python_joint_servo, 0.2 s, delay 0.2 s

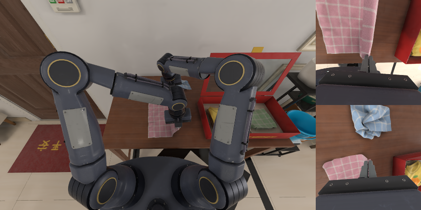R joints -17 46 10 78 -44 73 42, 546 -98 105, 10 -27 -96, 1 -96 27, 2. L joints -18 43 42 108 -42 55 84, 309 -103 104, 0 -17 -99, 1 -99 17, 2. Torso joints 427. Base. Head 0 54. Camera 46 0 651, 58 0 -81, 0 -100 0
right.servo_j([-0.294, 0.809, 0.174, 1.370, -0.776, 1.267, 0.741])
right.gripper.move(0.002)
left.servo_j([-0.322, 0.751, 0.735, 1.880, -0.731, 0.964, 1.473])
left.gripper.move(0.002)
torso.move(0.427)
base.move(0.000, 0.000, 0.000)
head.move(0.001, 0.948)

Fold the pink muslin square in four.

right.servo_j([-0.426, 0.909, 0.146, 1.266, -0.803, 1.383, 0.815])
left.servo_j([-0.165, 0.638, 0.786, 2.006, -0.681, 0.884, 1.377])
left.gripper.move(0.000)
head.move(0.003, 0.948)
